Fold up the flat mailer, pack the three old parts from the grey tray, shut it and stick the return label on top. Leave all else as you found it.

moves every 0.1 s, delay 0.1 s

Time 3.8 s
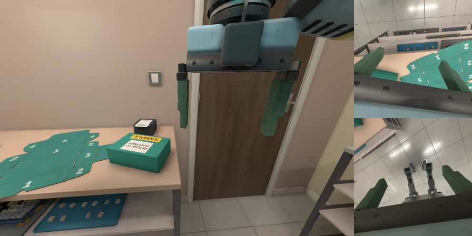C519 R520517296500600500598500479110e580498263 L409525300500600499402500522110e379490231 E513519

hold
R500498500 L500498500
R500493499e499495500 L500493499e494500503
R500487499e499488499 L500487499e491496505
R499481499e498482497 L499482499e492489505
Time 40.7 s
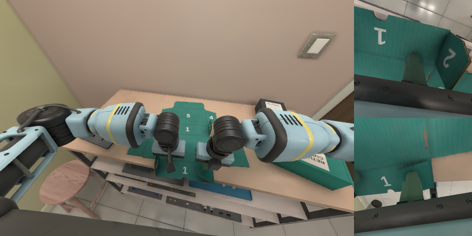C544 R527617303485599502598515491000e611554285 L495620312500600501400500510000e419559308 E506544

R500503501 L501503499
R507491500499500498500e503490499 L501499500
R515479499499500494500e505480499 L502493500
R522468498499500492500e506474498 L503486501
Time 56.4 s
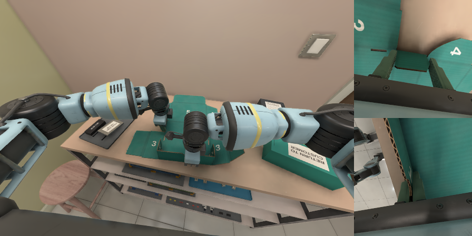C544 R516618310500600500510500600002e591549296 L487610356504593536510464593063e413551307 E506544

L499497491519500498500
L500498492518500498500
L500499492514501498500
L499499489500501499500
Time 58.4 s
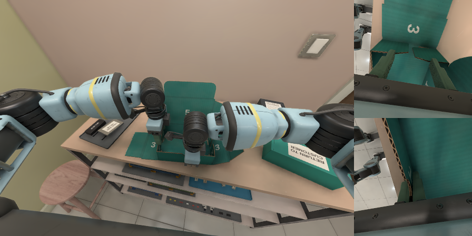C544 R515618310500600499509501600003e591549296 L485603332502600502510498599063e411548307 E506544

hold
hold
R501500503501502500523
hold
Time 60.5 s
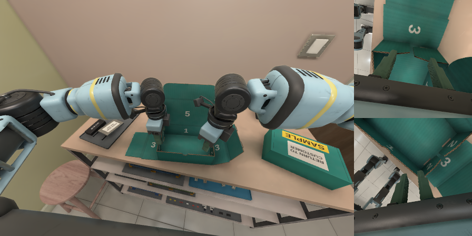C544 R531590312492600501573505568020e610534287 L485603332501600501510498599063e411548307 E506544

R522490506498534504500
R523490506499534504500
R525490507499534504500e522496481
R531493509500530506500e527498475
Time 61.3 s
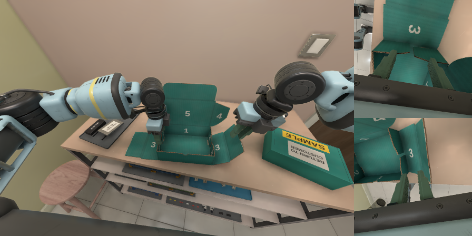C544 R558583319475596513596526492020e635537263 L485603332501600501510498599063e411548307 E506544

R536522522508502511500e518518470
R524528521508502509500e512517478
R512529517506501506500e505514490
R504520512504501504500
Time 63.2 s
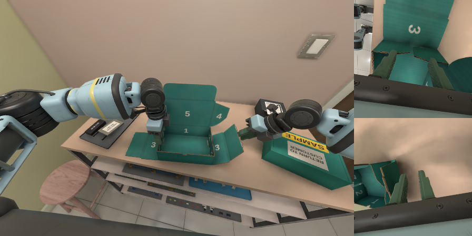C544 R565607333458586528589546493023e637551259 L485604332501600501510498599063e411548307 E506544

R474485507510505502521
R471478505511506502500e496493508
R467483505510506501522
R466488505508504500500
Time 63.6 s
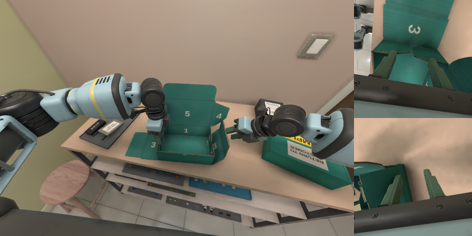C544 R553602335458580543587549493050e635550263 L485603332501600501510498599063e411548307 E506544

R467492505506503500500
R469502504
R472510504
R479515503499500494500
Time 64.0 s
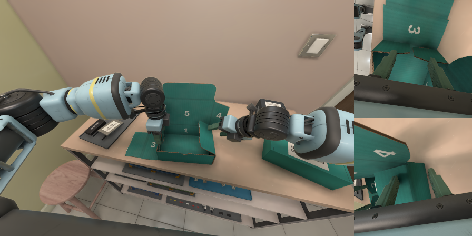C544 R539600336460576550587550493058e628552272 L485603332501600502510498599063e411548307 E506544

R487517502499501486494
R494516502500501482500
R498516501501501481493e477494521
R500518500501501481500
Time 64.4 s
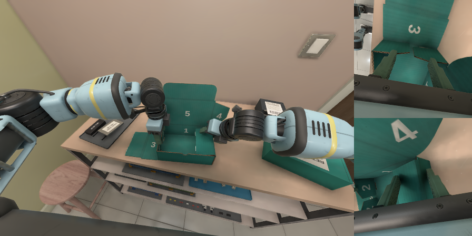C544 R535605337477582552595531493049e618551281 L485603333501600502510498599063e411548307 E506544

R500521500500500482500
R502522499500500483500
R505518499501500485490
R507509499501501490488
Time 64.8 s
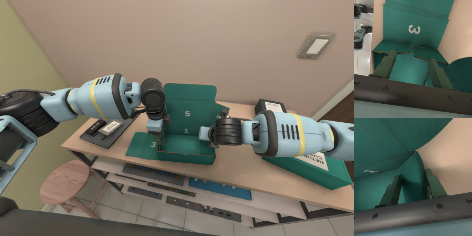C544 R535613336499584554600506493042e609552288 L485604333502600501510498599063e411548307 E506544

R507503500500500496490
R508499500500500499484
R508496501
R506497501
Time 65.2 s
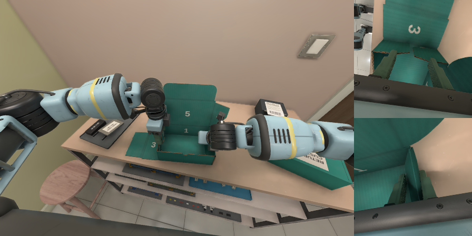C544 R538614335504584555600500493023e610552287 L485604333502600501510498599063e411548307 E506544

R505499501499501500490
R505500501499501500490
R504500501500500500490
R503500501500500499491
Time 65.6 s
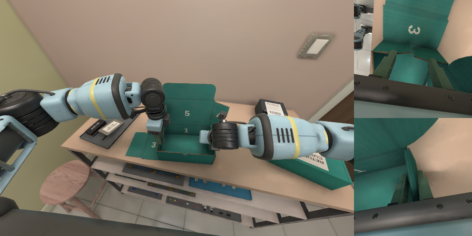C544 R538613335504584554600501493017e610552287 L485604333501600502510498599062e411548307 E506544

R502501501500500499492e500496501
R502507501
R502513501
R501517501
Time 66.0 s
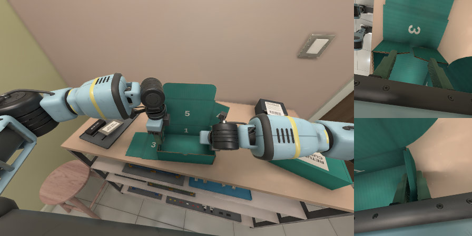C544 R539614335503583555600500493013e610552287 L485603333501600502510498599062e411548307 E506544

R501523501
R500523501
R500521501497500500500
R500520501498500498497
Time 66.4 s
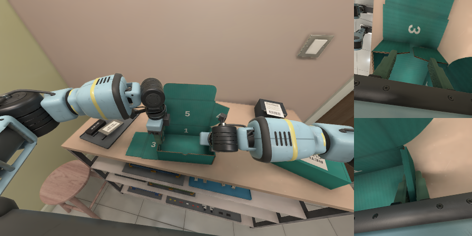C544 R539616336504584555600500492011e610553288 L485604333501600502510498599062e411548308 E506544

R500519502500500495500
R500518502501499493495
R500517503501499493510
R501516502501500492503
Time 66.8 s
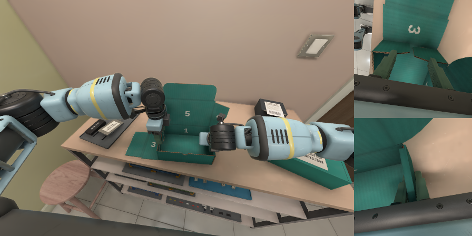C544 R539617335508584553600495493011e608553289 L485604333501600502510498599062e411548308 E506544

R501516502501501491508e484502509
R500515503501501493500
hold
hold
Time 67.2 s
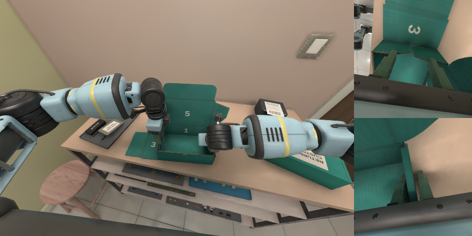C544 R540617335513585551599489494019e606551290 L485604333501600502510498599062e411548308 E506544

R499512504 L497498498498498501500
R499511504 L494488496498495501488
L488483497499488500500e489488496
L481487500500479500476
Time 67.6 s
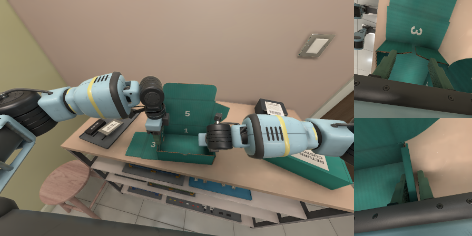C544 R540617335513585551599488495019e606551290 L483600331501600501505499600055e409545307 E506544

R498511503 L474494502499472500500
R498511503 L471499504499469500487
L470500505500468499500
L469501504500467499488
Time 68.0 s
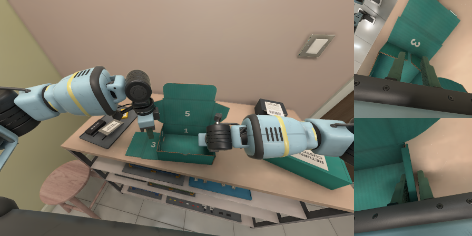C544 R540617335513585552599488495019e606551290 L472597331500600501464499593025e399545302 E506544

L469503504499467500500e478498487
L470506505499468500487
L470509506499468500500
L469512506500467500500
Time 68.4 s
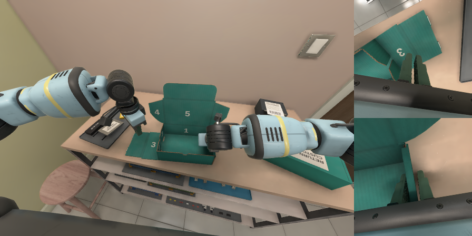C544 R540617335513585552599488494019e606551290 L459598332500600501424500565000e390545296 E506544

L469517506500467500500
L470520506500468499500
L475519506499473499500e487504488
L480514505499479500500
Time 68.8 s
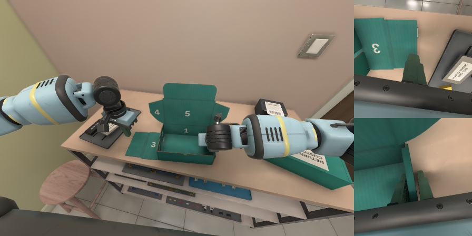C544 R540617335513585552599488494019e606551290 L446605334500600501402500522000e382548290 E506544

L489508503500488500500
hold
L499502502
hold
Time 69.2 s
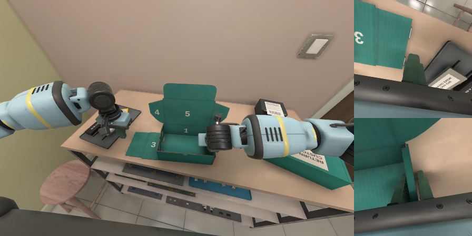C544 R540617335513585552599488494019e606551290 L442608335500600501400500507000e381549288 E506544

L499503502
L499511502
L499520503
L499524503499500500500
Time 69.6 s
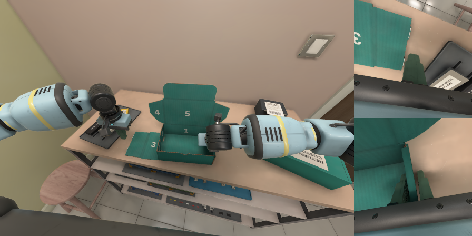C544 R540617335513585552599488494019e606551290 L442612335500600501400500508000e381551289 E506544

L499524503
L501521503
L503517501
L506510501
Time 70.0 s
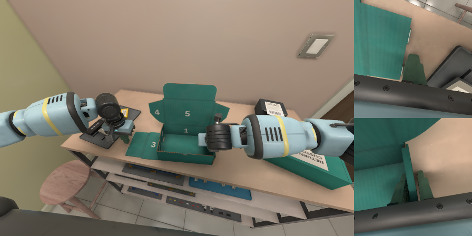C544 R540617335513585552599488494019e606551290 L442621335499600500400499508000e382554289 E506544

L509504501
L509504500
L506503501
L504498501
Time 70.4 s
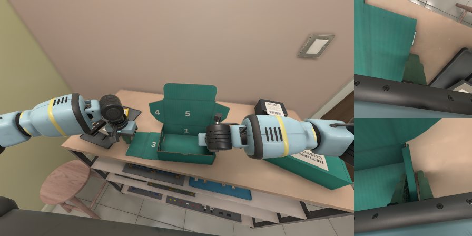C544 R540617335513585552599488494019e606551290 L444621335499600500400499507000e384555290 E506544

L505491501500501498500
R499511503503502498500 L507484500499501494500
L510481500499500489500e493492495
L513482500499500486500
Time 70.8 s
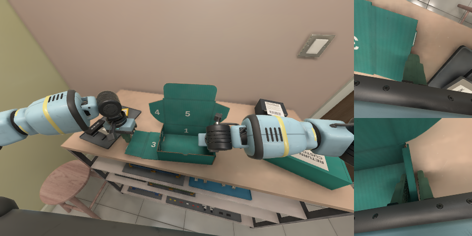C544 R540617335514584552599488494019e606551290 L446615335506600499400506507000e382552289 E506544

L516483499499501485500
L518486499499501486500
L519493500498501487500
L520505502498501491500
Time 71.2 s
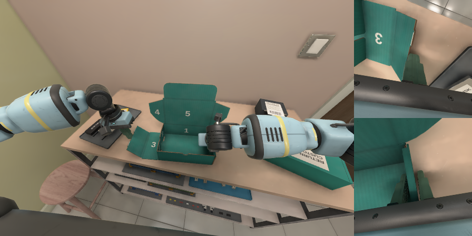C544 R540617335513584552599488494019e606551290 L452609335525597498403525508000e380552287 E506544

L519514506499500495500
L518519507
L515518507500500499500
L512514507
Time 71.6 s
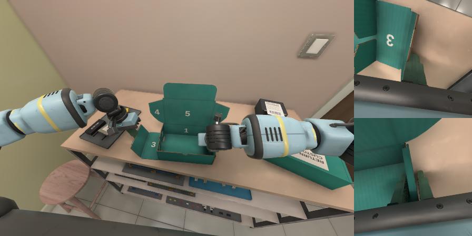C544 R541617336514584552599487494019e606551291 L458612337529596498405530508000e383555290 E506544

L508511508501500500500
L507504513507497499500
L508498516514495497500
L508494516518494495500
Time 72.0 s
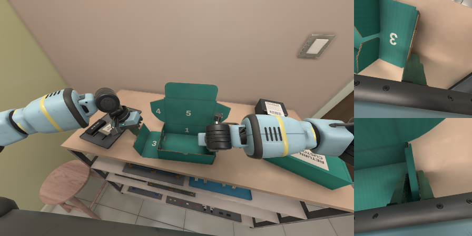C544 R540617335514584552599487493021e606551290 L460611340530595508405530508000e382555289 E506544

L507491515518493492533
L513485510516494489500e489498488
L519480505513494488540
L528481501510495488540
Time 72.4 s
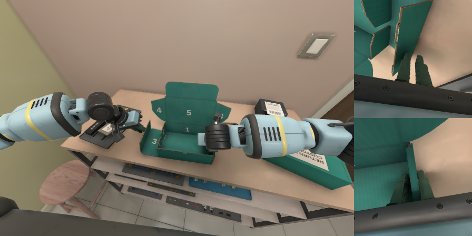C544 R540617335515584552599487492021e605551290 L465605343540586532409540507026e378555285 E506544

L535486499508496489532
L536490498506497492500
L533494499504497496500
L531504499e520506518
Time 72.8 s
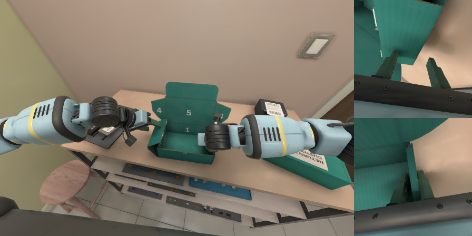C544 R540617335515584552599487492021e605551290 L479600343547577543413550507058e383558289 E506544

L528512499501500501500
L520516500501500507500
L511516501502499513494
L505515502503499517500
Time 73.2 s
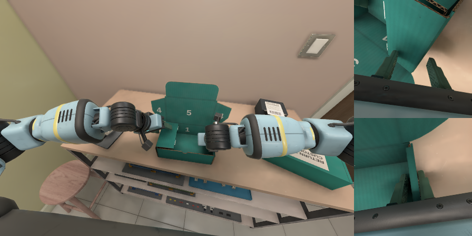C544 R540617335515584552599487492021e605551290 L489605342540580545409541507053e393560296 E506544

L501515502504499518495
L499517501504499518500
L497519500505499518500e525498513
L496518500505499518500
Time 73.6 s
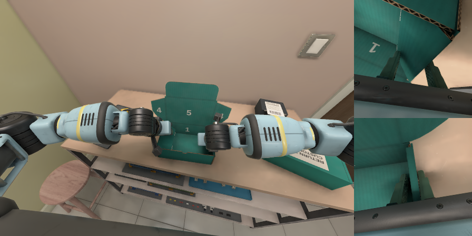C544 R540617335515584552599487492021e605551290 L489611341517585551401515508048e403560303 E506544

L495516501504499516488
L493511501502500510500
L491503501501500503484
L490500501
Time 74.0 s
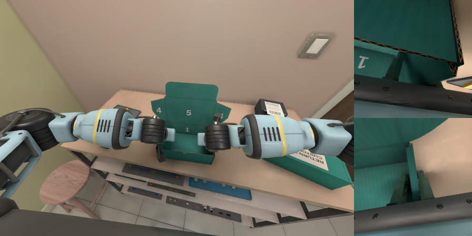C544 R540617335515584552599487492020e605551290 L487615341505584554400500508027e408560305 E506544

L490497504500499500490
L493496504500499501490
L495498504500499501490
L496499504500499501491
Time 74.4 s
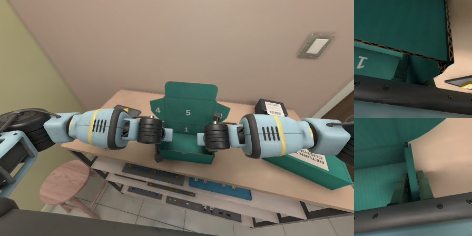C544 R540617335515584552599487493020e604551290 L485614341505584554400500508017e407559304 E506544

L496499504500499500491
hold
L497501504
L498507504
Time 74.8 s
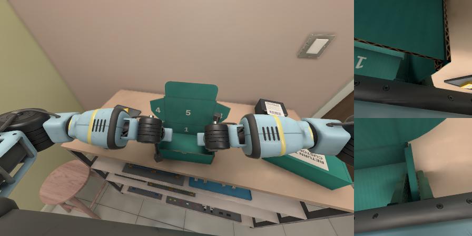C544 R540617335515584552599487493020e605551290 L485615341504584554400500508013e406559304 E506544

L498513504501499500494
L499517503
L499523503e503508500
L499524503
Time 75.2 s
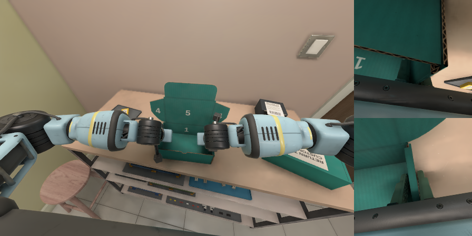C544 R540617336515584552599487492020e605551291 L485616342505583555400500508011e406560304 E506544

L500523503498499501500
L499522503499499503500
L499521503500499506503
L499520503500499507500
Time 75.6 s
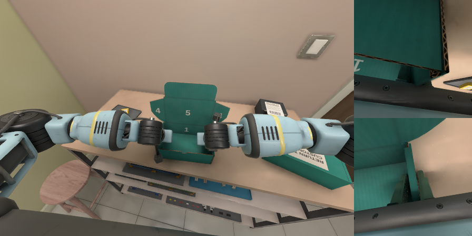C544 R540617336515584551599487493020e605551291 L484618341502584554400497508013e408560305 E506544

L499517504502499507500
L499517505503499507500
L499517505503498507505
L499517505503497506500
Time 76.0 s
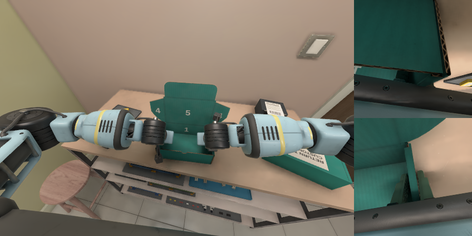C544 R540617336515584551599487493020e605551291 L484618341496585553401489510019e410559306 E506544

hold
hold
R501500500501501501516 L502504507502499500516
R500489500499503504500 L502491508499500498522
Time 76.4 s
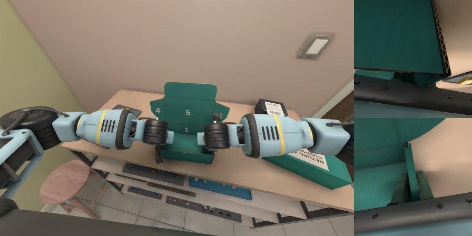C544 R540617335515585550599487492022e605551290 L484617341496586551401488511033e410559306 E506544

R498474498497503506500 L501476506496500497500e494484500
R497463493492502507500 L499464497491500496505
R498459488487502507500 L497458490486500496500
R503461485484501507500e511478493 L494460486483499497506
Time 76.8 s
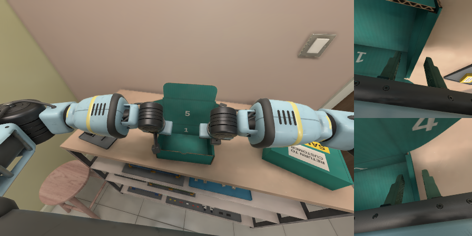C544 R539603332508592539599496489036e608544288 L483604340501592539401496512047e407551305 E506544

R515465481484500506500 L481464485484499499500
R529470476486500505500 L466470484485500500505
R536478473488500503500 L454479486488501500500
R538485475490500501504 L448487492492502501506e461492476
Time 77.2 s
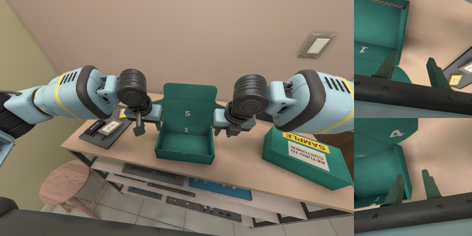C544 R549589322502598519599501489036e619538280 L470590333502598518401500512058e396545300 E506544

R532492481493500500500 L446495502495504501500e461495473
R525496486494500500505 L447500511497507501505e464499472
R519499489494500500500 L448503518499508500500
R515499492495501501500 L449505521500509500505
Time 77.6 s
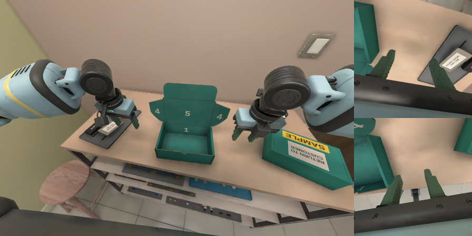C544 R561586316501600510599500489044e628537272 L447589337503599514402500521069e381544288 E506544

R514501492496501501500 L449507521500509501500
R515501492496500500500 L449505522500509501506
R515500492496500500500 L450505522500509501500
R513500492496500500500 L451506521500509500505
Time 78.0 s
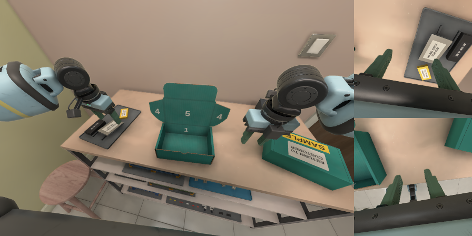C544 R567586312500600504599500489044e631538267 L425591346505599512406500534080e374546280 E506544

R511500494497500500500 L459505517501507500500e493498491
R508501495497500500500 L470503512501505501506
R505501497 L485501507500503501500
L495501503
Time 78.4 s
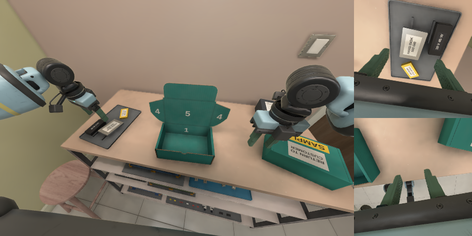C544 R571586310500600500599500489044e633538265 L411593351506599512409500542091e372546277 E506544

hold
hold
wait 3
R500500499
hold
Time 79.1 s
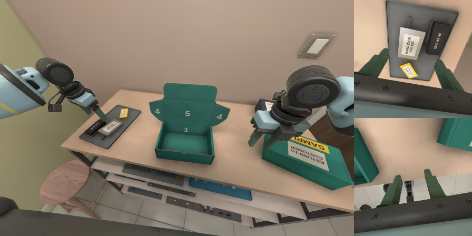C544 R571586310500600500599500489044e633538264 L411593351505599512409500542091e372546277 E506544

hold
hold
L504512504
L507524508500500500494
L509533511500499500500
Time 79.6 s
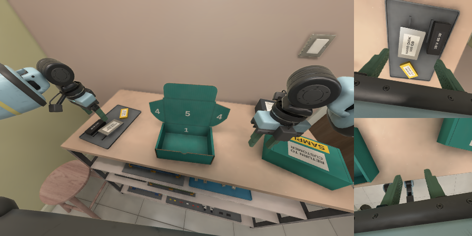C544 R571586310500600500599500489044e633538264 L412596352505599512409500542091e373547279 E506544

L509536512
L507535508
L503529504
L501524502
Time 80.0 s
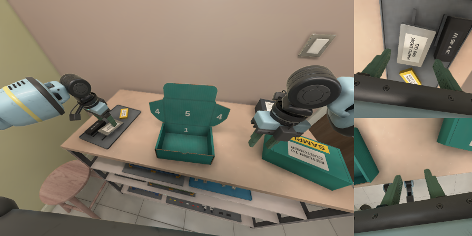C544 R571586310500600500599500489044e633538264 L415611356505599512409500541085e376553282 E506544

L500521501e501504501
Re501498499 L500513500
L500504500
hold
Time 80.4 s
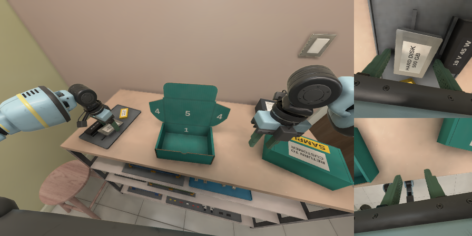C544 R571586310500600500599500489044e633537264 L415618356505599512409499541085e377553282 E506544

hold
L500500500500499500493
hold
hold
